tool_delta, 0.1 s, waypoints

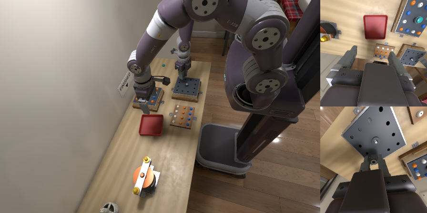R 58 693 733, -1 100 1, -68 0 -74, 26. L -115 556 434, 0 100 0, 28 0 96, 94. Base. Camera 800, -10 80 59, 99 12 0

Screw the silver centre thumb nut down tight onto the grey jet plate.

R533512497500501464474 L500500500500500500500 B500500500
